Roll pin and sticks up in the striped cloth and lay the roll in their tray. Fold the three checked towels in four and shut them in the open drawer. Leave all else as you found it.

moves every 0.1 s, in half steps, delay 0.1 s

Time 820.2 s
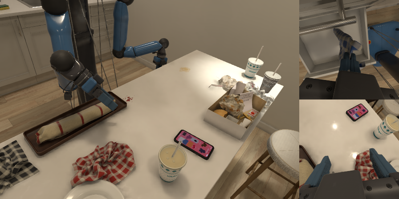C538 R474624394573567490526458413094e411642451 L530693574492599488410488458004e458653572

hold
hold
hold
hold
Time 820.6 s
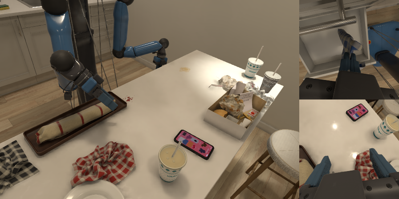C538 R474624394573567490526458413094e411642451 L530693574492599488410488458004e458653572

hold
hold
hold
hold
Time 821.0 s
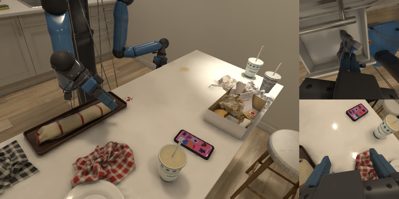C538 R474624394573567490526458413094e411642451 L530693574492599488410488458004e458653572

hold
hold
hold
hold
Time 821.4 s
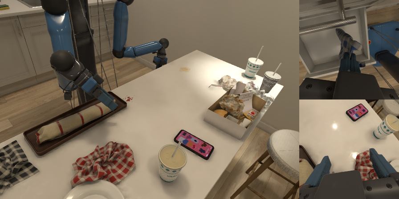C538 R474624394573567490526458413094e411642451 L530693574492599488410488458004e458653572

hold
hold
hold
hold
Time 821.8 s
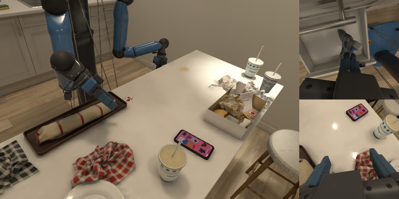C538 R474624394573567490526458413094e411642451 L530693574492599488410488458004e458653572

hold
hold
hold
hold
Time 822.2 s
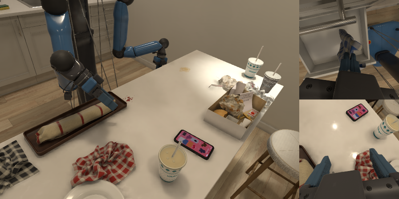C538 R474624394573567490526458413094e411642451 L530693574492599488410488458004e458653572

hold
hold
hold
hold
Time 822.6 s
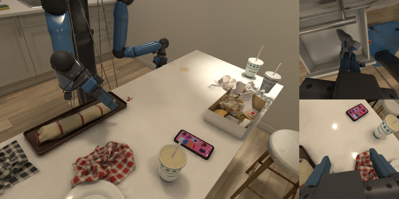C538 R474624394573567490526458413094e411642451 L530693574492599488410488458004e458653572

hold
hold
hold
hold
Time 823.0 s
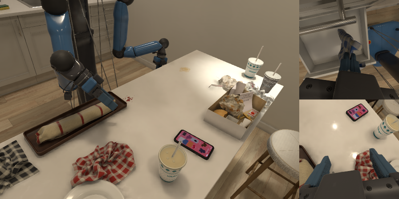C538 R474624394573567490526458413094e411642451 L530693574492599488410488458004e458653572

hold
hold
hold
hold
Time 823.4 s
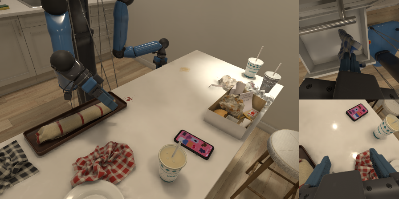C538 R474624394573567490526458413094e411642451 L530693574492599488410488458004e458653572

hold
hold
hold
hold
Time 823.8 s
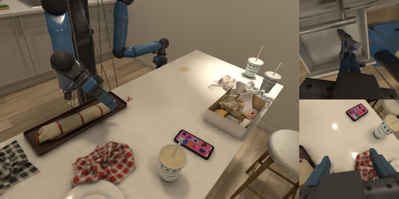C538 R474624394573567490526458413094e411642451 L530693574492599488410488458004e458653572

hold
hold
hold
hold
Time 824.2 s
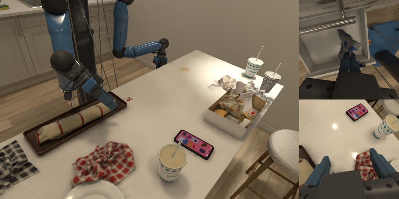C538 R474624394573567490526458413094e411642451 L530693574492599488410488458004e458653572

hold
L500504502
L502510506
L505518510
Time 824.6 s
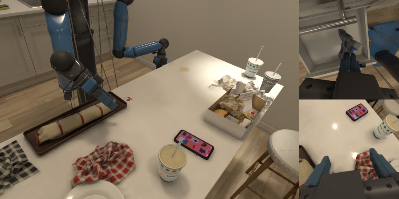C538 R474624394573567490526458413094e411642451 L530695574492599488410488458004e458653572

L507522514
L511522519
L515522523
L521520527500500498500
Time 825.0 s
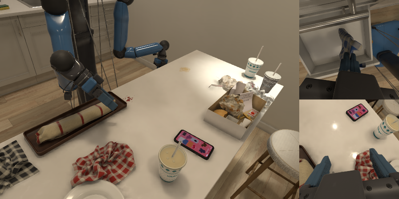C538 R474624394573567490526458413094e411642451 L533700578492599488410488458004e460654572

L524520531
L526518533502500496500
L528518533502500496500
L528514533502498494500
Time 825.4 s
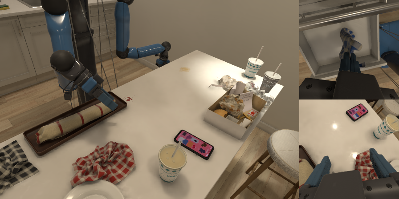C538 R474624394573567490526458413094e411642451 L539704585494599488410490458004e465654573

L528512533502498494500
L526512535502496494500
L526512535502496494500
L526512535502498492500
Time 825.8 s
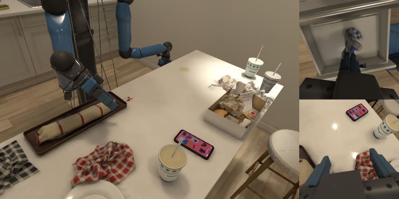C538 R474624394573567490526458413094e411642451 L544707593499599489411494455004e469654574

L528512535502498492500
L526512535502496494500
L528512535504494494500
L528512535504494494500
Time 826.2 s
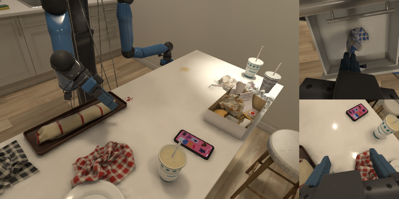C538 R474624394573567490526458413094e411642451 L551710600505599490412499453004e474654576

L528512535504494494500
L528512535504494494500
L528512535504494494500
L526514533504494494500
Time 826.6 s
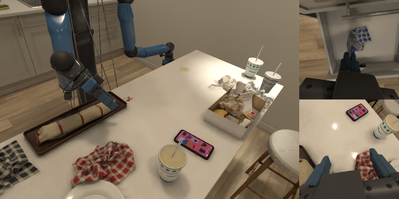C538 R474624394573567490526458413094e411642451 L556712607509599492414504449004e478653578

L526518531504492492500
L526520531504492492500
L524522531504492494500
L524524531504492492500
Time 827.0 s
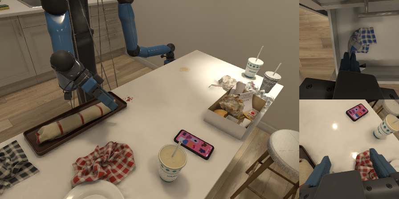C538 R474624394573567490526458413094e411642451 L563717615514599496418510444004e483652582

L524526529502490492500
L524526529502490492500
L523526527504492494500
L523526525506492494500
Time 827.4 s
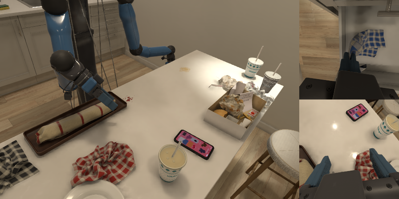C538 R474624394573567490526458413094e411642451 L568724621520598498422515439004e487651585

L523528525506490494500
L521530525504490494500
L521528525504492494500
L521530523504492494500
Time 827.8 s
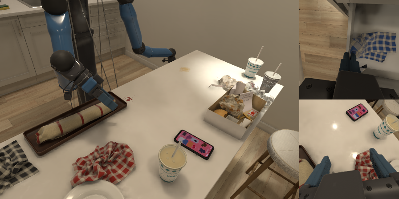C538 R474624394573567490526458413094e411642451 L573730627524597503427520434004e492649588

L519530521504490494500
L515526517504492496500
L511518511504496496500
L506508506502498498500
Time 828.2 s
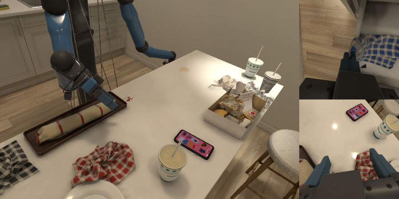C538 R474624394573567490526458413094e411642451 L576736631527596507432524431004e497647591

hold
hold
hold
L494488492
L485474485498502502500
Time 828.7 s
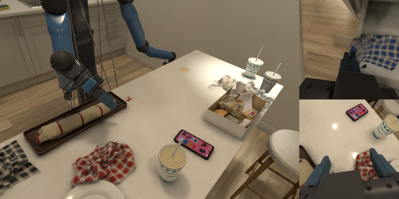C538 R474624394573567490526458413094e411642451 L576736631527596507432524431004e496647590

L477460475496504504500
L472450467496506504500
L470446464496506504500
L470444464494506506500
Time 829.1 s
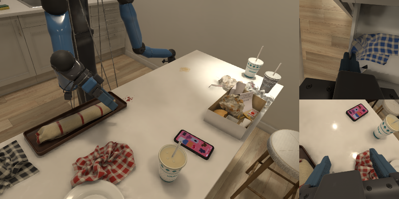C538 R474624394573567490526458413094e411642451 L571727625525597504429521433004e487651584

L470444466494506506500
L470446466496506504500
L470446466
L470444468498504498500
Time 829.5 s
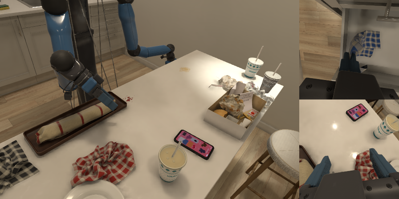C538 R474624394573567490526458413094e411642451 L564715617522598500426517435004e480653580

L470444468500502496500
L470446468500502496500
L470444470500502496500
L470444470502502496500
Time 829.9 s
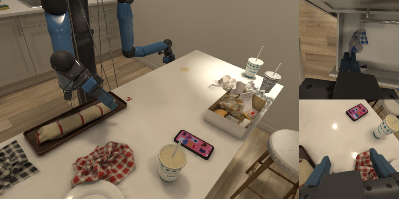C538 R474624394573567490526458413094e411642451 L558702610525597500425519437004e471654575

L470444470502500496500
L472446471500500494500
L477456477500502496500
L483470483500502498500
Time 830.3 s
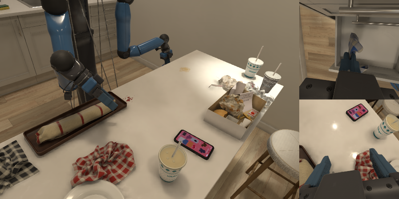C538 R474624394573567490526458413094e411642451 L551690603528596501426523437004e463654572

L492484492
L498496498
hold
hold
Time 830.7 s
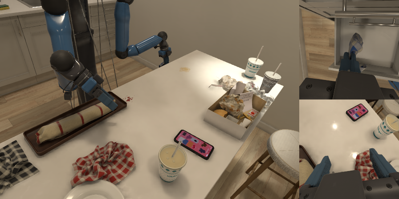C538 R474624394573567490526458413094e411642451 L550687602529596501425523438004e462654572

hold
hold
R500494500 L500494500
R500484500e500486500 L500484500e498486500
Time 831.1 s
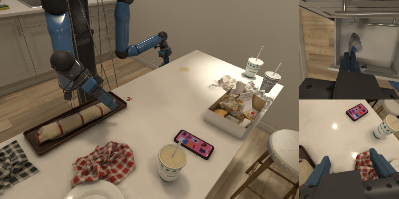C538 R474624394573567490526458413094e411641451 L550687602529596501425523438004e463654572

R500472502e500472502 L500472500e498470500
R500462502e500462502 L500462500e498460500
R498454500e502456496 L498454500e500460500
R498450500e502456494 L500450502e502460500
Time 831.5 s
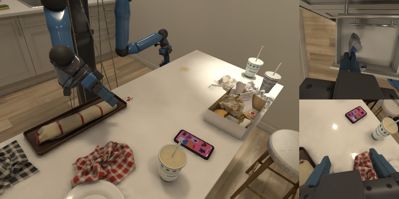C538 R474617394573567490526458413094e411634451 L550680602529596501425523438004e463646572

R500452500e502456496 L500452502e502460500
R500458500e502458498 L500456500e500460500
R500462500e500460502 L500462500e498460500
R500462500e500460502 L500462500e498460500
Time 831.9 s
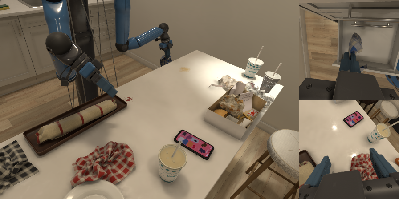C538 R474606394573567490526458413094e411624450 L550670602529596501425523438004e463637572

R500460502e500460500 L500460500e498460500
R500460502e500460500 L500458500e500460500
R500460500e500460500 L500458500e498460500
R500458500e500458498 L500458500e500460500
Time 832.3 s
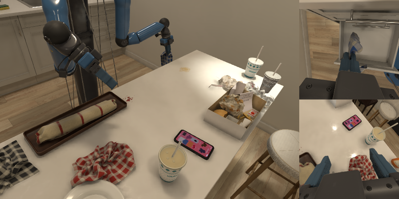C538 R474597394573567490526458413094e411615450 L550661602529596501425523438004e463628572

R498460500e500460500 L500460500e498460500
R498460500e500460500 L500460500e498460500
R500460500e500460500 L500460500e498460500
R500460500e500460500 L500462500e498460500
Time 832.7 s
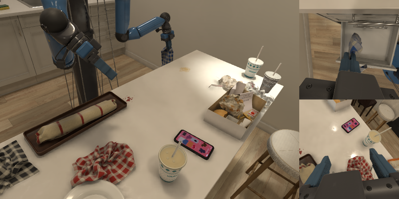C538 R474588394573567490526458413094e411607450 L550652602529596501425523438004e463619572

R500468500e498462504 L500468500e496460498
R500478500e496470508 L500478500e496464498
L500490502
hold
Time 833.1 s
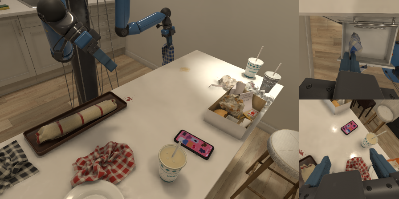C538 R474582394573567490526458413094e411600452 L550646602529596501425523438004e463612572

L500498500
hold
hold
hold
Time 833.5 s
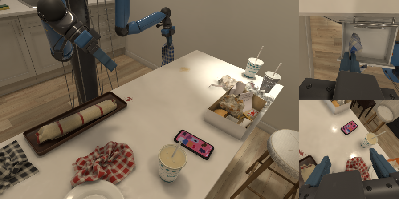C538 R474583394573567490526458413094e411601451 L550646602529596501425523438004e463613572

hold
hold
hold
hold
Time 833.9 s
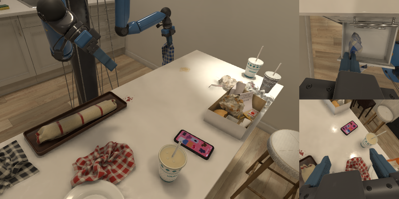C538 R474583394573567490526458413094e411601451 L550646602529596501425523438004e463613572

L500482504504500498500
L502462508508500494500
L505442512510500491500
L509428516513500489500
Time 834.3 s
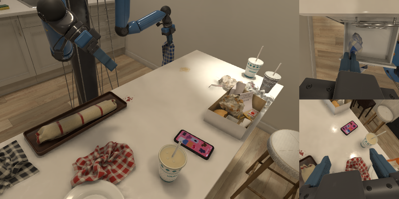C538 R474583394573567490526458413094e411601451 L550640603532595504426527438004e463613572

L511422517513502487500
L515422517513502487500
L515424519513500487500
L517424519515500487500
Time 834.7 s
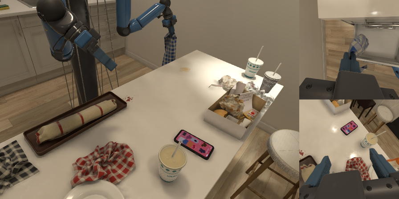C538 R474583394573567490526458413094e411601451 L553623607540591513429540443004e467613574

L521424519513502487500
L525422521511506485500
L531424520511506485500
L537424518513506485500
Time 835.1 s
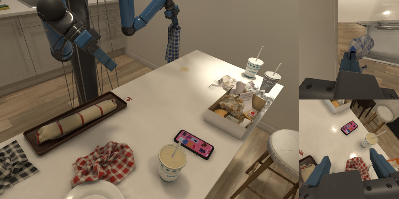C538 R474583394573567490526458413094e411601451 L558606611550584520432553449004e477612578

L537426512513508483500
L532432502511508483500
L533436486505508486500
L534438470499508488500
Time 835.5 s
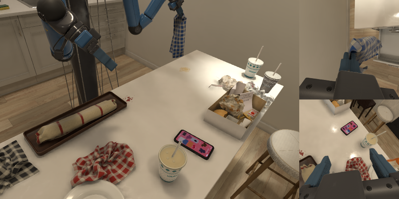C538 R474583394573567490526458413094e411601451 L566591612560576524436564457004e487610581

L542442458497508488500
L549450449495508490500
L549464445495510490500
L545474443494510492500
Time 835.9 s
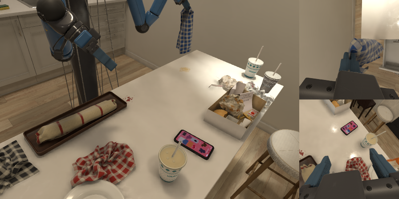C538 R474583394573567490526458413094e411601451 L574580604567572520439568459004e497607582

L537482438492510494500
L528488430492510496500
L522492423490512499500
L516492417490512499500
